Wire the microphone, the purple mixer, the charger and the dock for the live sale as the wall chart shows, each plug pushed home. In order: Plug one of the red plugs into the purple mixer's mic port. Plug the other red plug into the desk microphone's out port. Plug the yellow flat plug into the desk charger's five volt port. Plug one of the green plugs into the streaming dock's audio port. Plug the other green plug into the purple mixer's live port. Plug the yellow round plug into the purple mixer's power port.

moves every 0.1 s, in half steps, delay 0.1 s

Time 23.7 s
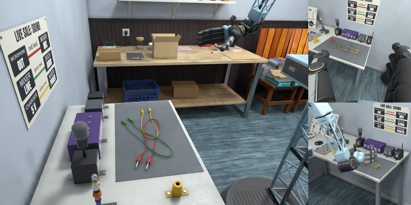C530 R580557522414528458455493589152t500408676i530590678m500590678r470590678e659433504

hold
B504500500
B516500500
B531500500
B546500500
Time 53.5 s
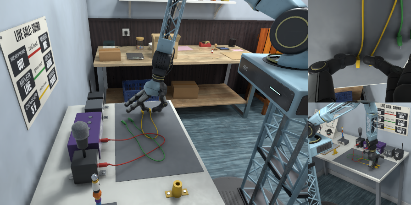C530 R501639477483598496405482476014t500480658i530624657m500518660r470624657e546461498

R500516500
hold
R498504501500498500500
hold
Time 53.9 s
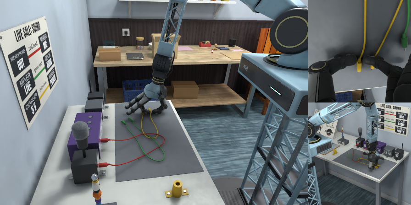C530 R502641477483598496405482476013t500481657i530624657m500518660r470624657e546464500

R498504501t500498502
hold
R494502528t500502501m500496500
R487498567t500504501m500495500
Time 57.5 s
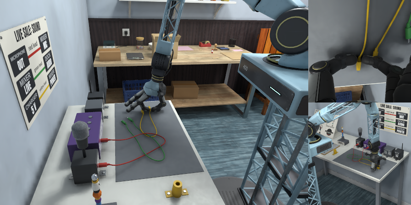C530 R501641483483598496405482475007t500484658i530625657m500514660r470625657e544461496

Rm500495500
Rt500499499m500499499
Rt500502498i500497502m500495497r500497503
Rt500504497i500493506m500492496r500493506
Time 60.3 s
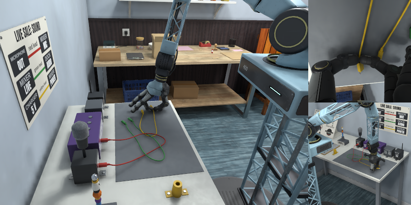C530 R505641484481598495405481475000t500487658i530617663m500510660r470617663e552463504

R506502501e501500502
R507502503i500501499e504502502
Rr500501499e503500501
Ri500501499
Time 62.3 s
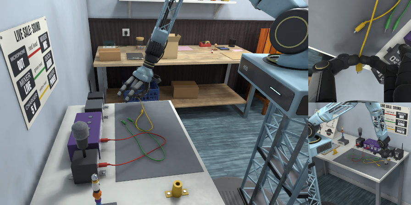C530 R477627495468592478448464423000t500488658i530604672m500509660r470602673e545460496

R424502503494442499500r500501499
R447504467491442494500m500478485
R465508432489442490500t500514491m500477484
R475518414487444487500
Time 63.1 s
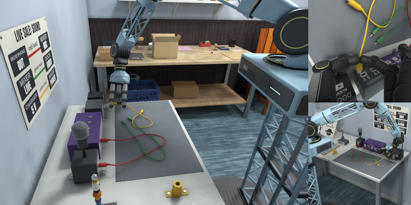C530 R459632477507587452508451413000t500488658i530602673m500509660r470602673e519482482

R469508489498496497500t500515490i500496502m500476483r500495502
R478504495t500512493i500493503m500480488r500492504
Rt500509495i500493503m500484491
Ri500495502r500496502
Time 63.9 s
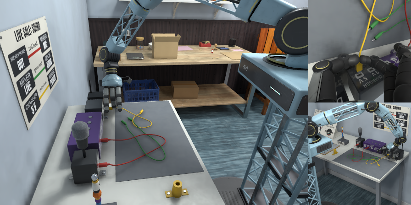C530 R454634474512586450510449414000t500488658i530594677m500508661r470593677e517487480

R489496502505484490500
R488498500504486491500t500511493i500500499m500483489r500501499
R491500501
R494500501502498499500t500510494m500484490
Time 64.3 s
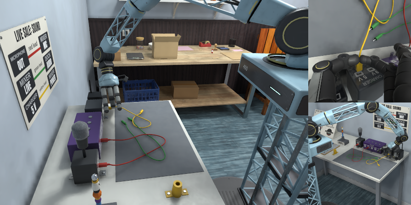C530 R453633474522586454515451414000t500488658i530594677m500508661r470593677e512491476

R494498499i500501500r500501500
R495498496
R494500499
R494500499t500511493m500483489
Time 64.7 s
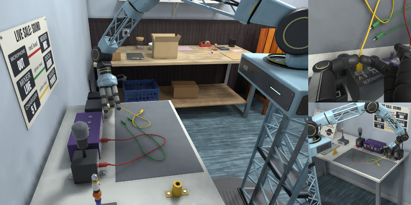C530 R452633474522586455515451414000t500488658i530595676m500508661r470595676e512491475

R494500499
R492498498t500513492m500480486
R493498500500500500500t500515491m500477484
Rt500516489m500474481
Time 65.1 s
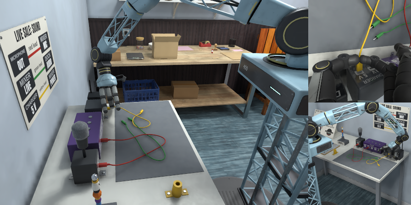C530 R451633474522586455515451414000t500488658i530595676m500508661r470595676e512492475

Rt500518487m500472478
Rt500520486m500469476
hold
R494500499497502499500t500518487i500499500m500471478
R498500497486510497500t500515489i500498501m500475482r500498501
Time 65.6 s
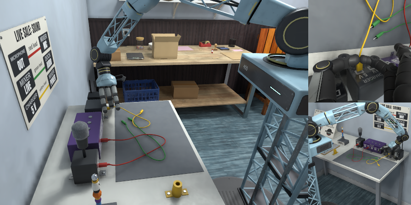C530 R451633474523586455515451414000t500489659i530595676m500509661r470595676e512492475

R498500497479516497500t500512492i500498501m500480487r500497501
R499500498482512497500t500510494m500484490r500498501
Rt500508495m500486492
Rt500507496i500501499m500488493r500501500
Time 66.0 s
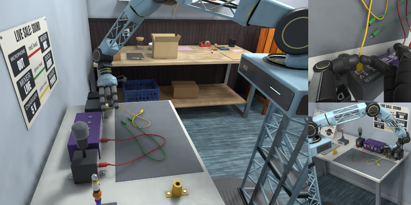C530 R451633474521580444508442419000t500488659i530593677m500509662r470593677e514497480

Rm500489494r500501499
Rt500506496m500490494r500501499
R497498499501498497500t500511493i500507497m500483489r500506497
R497496499501494494500t500517488i500507497m500473480r500508497
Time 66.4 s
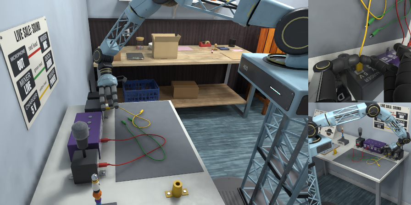C530 R451633473521580444508442419000t500488659i530593676m500509662r470593677e514497480

R493494500500494493500t500520485i500504498m500469475r500504498
R490496499i500499501r500499500
R486496500i500497502r500496502
R482496497t500521485i500497502
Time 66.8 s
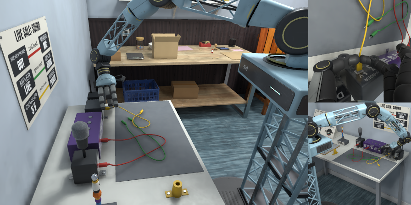C530 R451632474526579445508441419000t500488659i530598675m500508662r470597675e512500479

R481496496i500497501r500498501
R482496497499500503500
R481494500m500468474
hold
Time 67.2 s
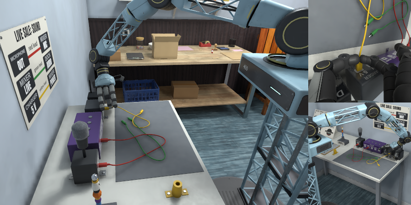C530 R450632473526579445508441419000t500489659i530595676m500509662r470595676e512501479

hold
R493496500
R503498501t500521484
R504500500t500514488i500508496m500476481r500507496
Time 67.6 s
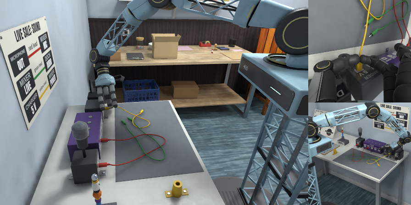C530 R450632473525579445508441419000t500489660i530595676m500508662r470595676e512500479

Rt500501495i500520489m500494492r500520489
Rt500492499i500522487m500508497r500522487
Rt500491499i500520487m500511498r500521486
Rt500491500i500514489m500512500r500514489
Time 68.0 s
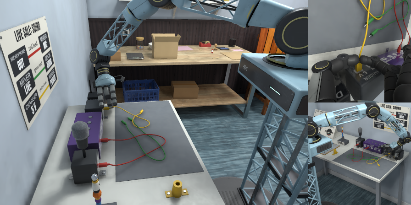C530 R450632473525579445508441419006t500484658i530616664m500513659r470617664e512500479

Rt500495500m500506501r500508493
Rt500498500m500501501
hold
Rt500501500
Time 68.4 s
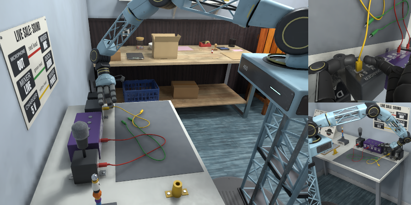C530 R450632473525579445508441419016t500479658i530625657m500519660r470624657e512500479

Rt500501500
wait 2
R509482511t500498500m500502500
R516470518501502502500
R524470511508510509500e523426502
R527484495516518518500
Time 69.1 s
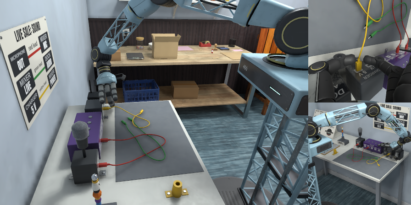C530 R452629476524580445508442419018t500478658i530625657m500520660r470624657e515492480

R530490484520522525500
R535492481522526524500
R543496475524532520500
R549496465525538517500e538402474
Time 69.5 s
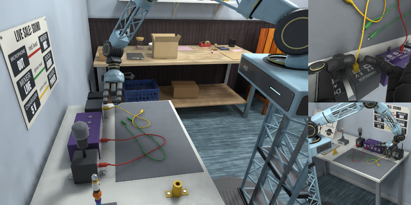C530 R458628473502589455502455411019t500478658i530625657m500520660r470624657e523471479

R555500459528544511500e522412453
R561506457531550500500e503428430
R555516459528548488500e480456411
R545522467522540479500e463482398
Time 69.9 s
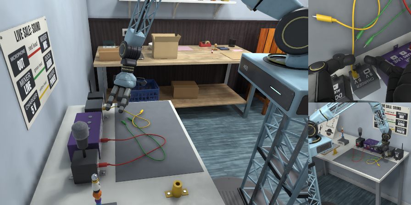C530 R469628465486596476474473407019t500478658i530625657m500520660r470625657e525456467

R534526472518534477500e453500395
R525524480517528482500e460504414
R518518484515520490500
hold
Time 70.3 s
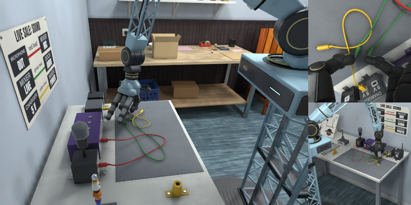C530 R476633461495599490450489414019t500478658i530625657m500520660r470625657e518456451

hold
R501500502
hold
hold
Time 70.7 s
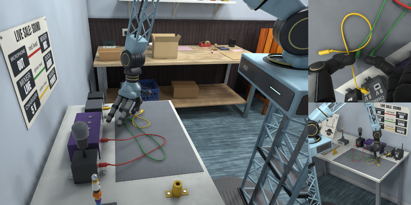C530 R477634460495600493448491415019t500478658i530625657m500520660r470625657e517456449

hold
R498516501499502498500
R497532502t500503500m500498500
R498538501t500506500m500495500
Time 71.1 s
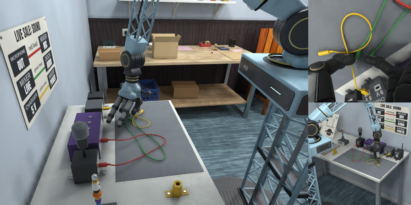C530 R477637460496600492448491415019t500478658i530625657m500520660r470625657e515459450

R498530501m500495500
R501518502m500495500
Rt500503500m500495500
Rt500503501m500495500
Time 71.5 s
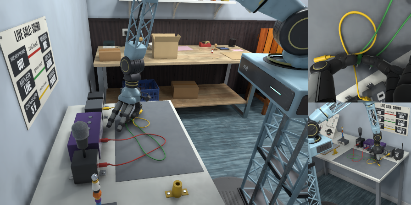C530 R477641461496600492448491415008t500483658i530625657m500515661r470625657e514462451

Rt500500501m500499499
Rt500506496i500497503m500488493r500497503
Rt500513492i500493506m500477485r500494505
Rt500519487i500493506m500470478r500493506
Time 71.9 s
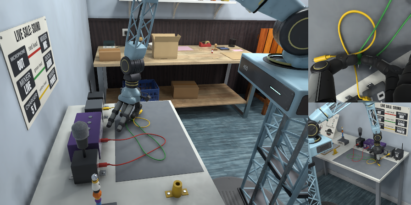C530 R477641461496600492448491415005t500484658i530623659m500512660r470622659e514462451

Ri500492506r500492506
Ri500492506m500470479r500492506
Ri500492506r500492506
R502494499502500503500t500520487i500492505r500492505
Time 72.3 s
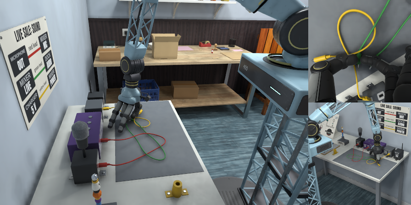C530 R477641461496600492448491415004t500484659i530614665m500511660r470614665e514462451

R502476499504496510500t500520486i500492505m500470478r500492505
R501462502503492517500t500521486i500492505r500492505
R499456506504488521500i500492505m500470478r500492505
R499460510503488524500i500492504r500492505
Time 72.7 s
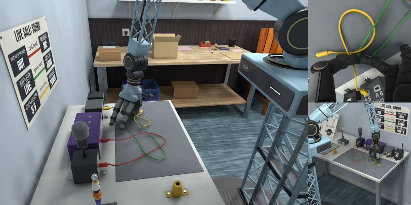C530 R477636461488599494452490413004t500484659i530605672m500511660r470605671e518458454

R499464510501488525500t500521485i500495502m500469478r500493504
R500468514500488523500
R500472514499488522500i500496502m500469477
R499474513499490522500
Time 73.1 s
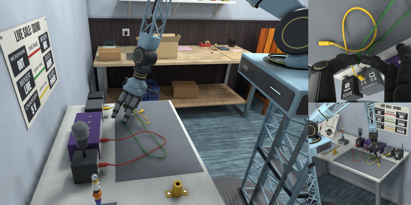C530 R476629463473596495461484409003t500484660i530598675m500511661r470597676e530452471

R499476513498490520500
R499482510498492515500
R498490504499496510500
hold
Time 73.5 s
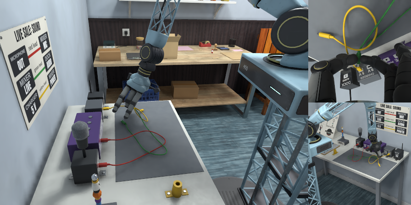C530 R475624465462592492469480407003t500484660i530595677m500511661r470597676e541453486

hold
hold
R495502522493494500500
R490500544487486499500
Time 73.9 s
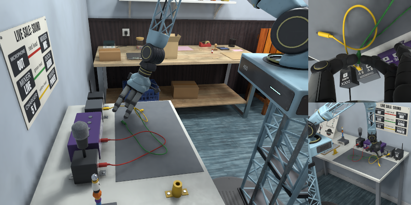C530 R475624465462592492470479407003t500484660i530595677m500511661r470597676e543453488

R485500571481478500500
R480500578478474499500
R475504584476472499500
R468506584474470495500e538582575
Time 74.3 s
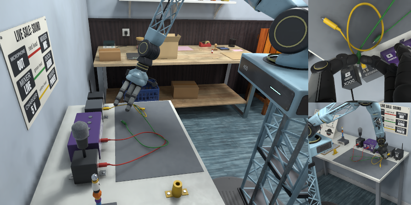C530 R471624480466590472486466407003t500484660i530595677m500511661r470597676e556464507

R463510580471468492500e511594559
R459514559471468487500e476598534
R461518539475468483500e451598512
R460520523477468479500e432600493
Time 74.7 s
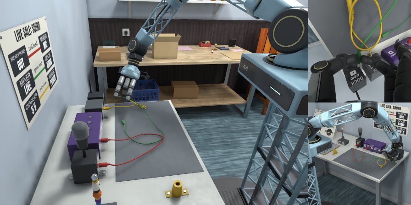C530 R463627492483584449503448414003t500484660i530595677m500511661r470597676e553483515

R460518515480470479500
R461520513483474480500
R463520509486478481500
R461518505490482485500
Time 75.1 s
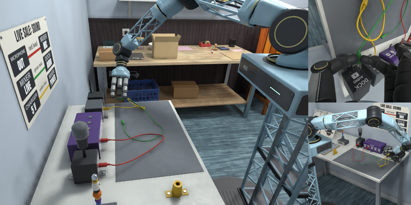C530 R457630495502578438510438422003t500484660i530595677m500511661r470597676e542498513

R461514498494488490500
R462510496497494495500
R471508495
R483504496
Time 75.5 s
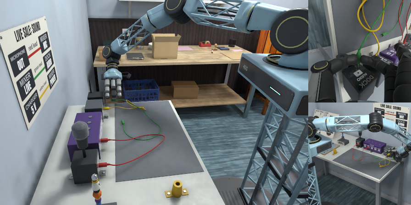C530 R449633494512575435512434426003t500484660i530595677m500511661r470597676e530516505

hold
hold
hold
hold
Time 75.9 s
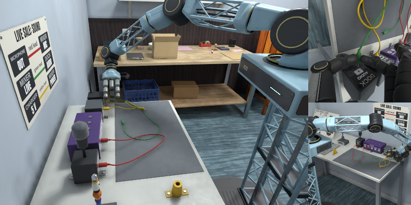C530 R448633494512575435512434426003t500484660i530595677m500511661r470597676e530516505

R496498498500498500500
R491498496501496502500
R488498496503494501500
R489498497
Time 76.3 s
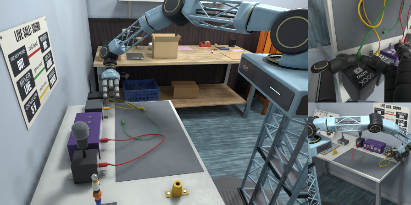C530 R447633494513576436514435426003t500484660i530595677m500511661r470597676e529517504

R489498497500498500500
R489500497
R489500497
R489500497
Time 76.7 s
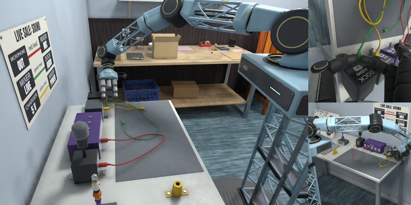C530 R445633493514576436514434426003t500484660i530595677m500511661r470597676e527519502

R489500497
R491500496
R490498499
R487498499
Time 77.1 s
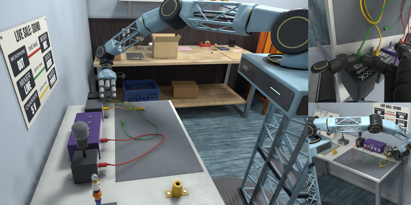C530 R443633493514576436514434426003t500484660i530595677m500511661r470597676e526521501

R485498498
R487498499
R485498498
R482498497
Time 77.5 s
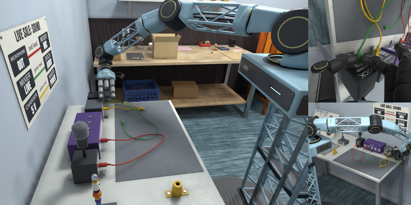C530 R441633493514576436514434426003t500484660i530595677m500511661r470597676e525522500

R482500497
R487500499
hold
hold
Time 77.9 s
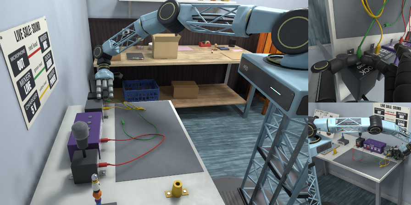C530 R440633493514576436514435426003t500485660i530595677m500511661r470597676e524524499

R494498499
hold
R497498499
R499498498t500512492m500481488
Rt500501499m500498499
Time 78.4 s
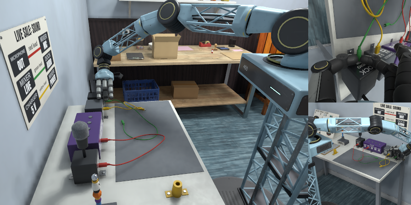C530 R440633493514576436514435426003t500485660i530595677m500511661r470597676e524524499

Rt500499500m500501500
hold
Rt500499500m500502500
Rt500498500
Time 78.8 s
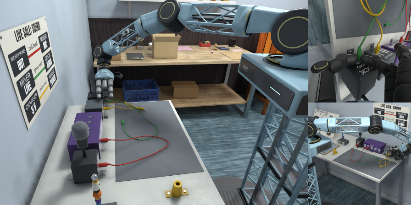C530 R440633492514576436514435426005t500484660i530595677m500511661r470597676e524523499

Rt500494500m500505500
Rt500492499i500515492m500506499r500513492
Rt500493498i500522487r500517490
Ri500522486r500516490
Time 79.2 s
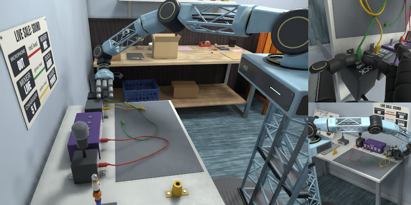C530 R440633492514576436514435426014t500479659i530601673m500516661r470602673e524523499

Ri500515489r500516489
Ri500510492r500512491
R507500503t500499500i500507494r500509492
R520502506501502502500
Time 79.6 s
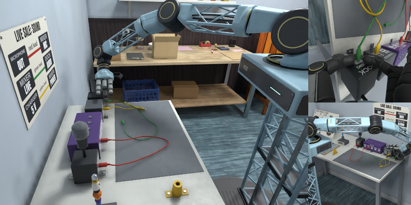C530 R440633492514576436514435426018t500477657i530621660m500518660r470621660e524523499

R534504509t500501501
R542502507498504501500t500503501i500501499
R535502507498504501500r500501499
hold
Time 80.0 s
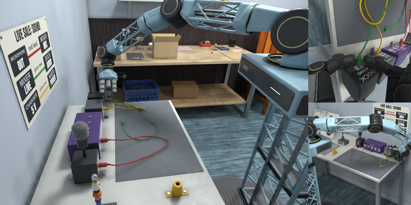C530 R446633494512576436513435426017t500478658i530624657m500518660r470624657e530517505

Rr500501500
Rt500501500
Rt500503500m500496500
Rt500505500m500495500
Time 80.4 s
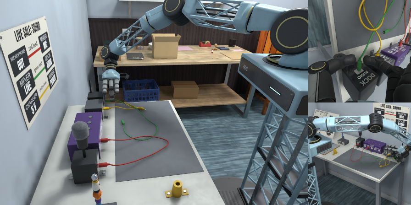C530 R447633494511576435513434426016t500479658i530624657m500518660r470626656e530516505

Rm500495500
Rt500504500m500494500
Rt500504500m500495500
Rt500504500m500494500
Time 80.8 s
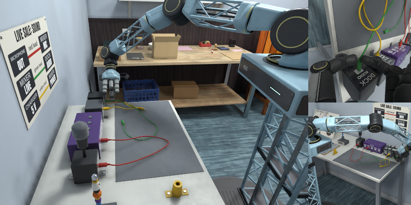C530 R447633494511576435513434426005t500484658i530624657m500512661r470625657e530516505

Rt500504499m500494499
Rt500504499m500494499
Rt500500499m500494499
R497498499t500503498m500494496
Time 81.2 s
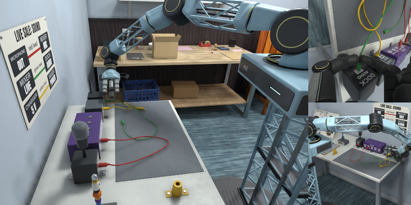C530 R448633494511576435513434426000t500487659i530624657m500509662r470625657e530516505

R492496498t500511493i500495504m500482488r500497503
R489498497t500518488i500493506m500473479r500493506
R485498498t500521485i500492506m500470475r500491508
R482496497i500492506m500469475r500492507
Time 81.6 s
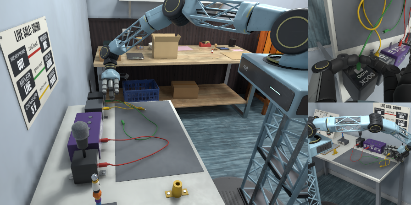C530 R447633494512576435513434426000t500487659i530620661m500508661r470621661e529517504

R479496497i500492506r500492506
R475494497i500492505r500492506
R476496499t500520485i500492505r500494504
R474494500i500492505r500494504
